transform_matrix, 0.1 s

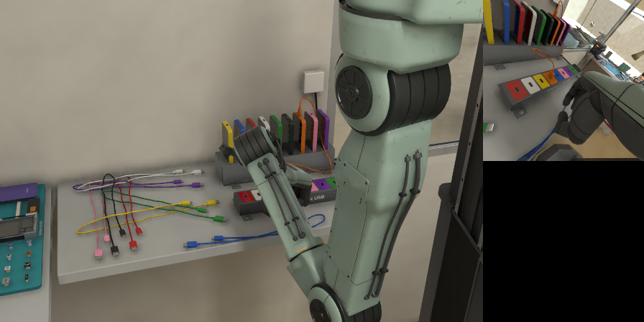R 172 -416 898, 6 -9 -99, -76 -65 1, 6, tips 22 38 128, 24 74 130, 8 53 89, -14 48 80. Camera 285 672 1612, -2 -88 -47, -100 2 -1
matrix: 0.648 -0.759 0.060 0.172 -0.754 -0.650 -0.092 -0.416 0.108 0.014 -0.994 0.898; gripper: 0.006; thumb: 0.022 0.038 0.128; index: 0.024 0.074 0.130; middle: 0.008 0.053 0.089; ring: -0.014 0.048 0.080

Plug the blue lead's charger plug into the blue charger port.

matrix: 0.830 -0.550 0.096 0.225 -0.547 -0.835 -0.059 -0.398 0.113 -0.003 -0.994 0.901; index: 0.023 0.075 0.130; middle: 0.007 0.053 0.089
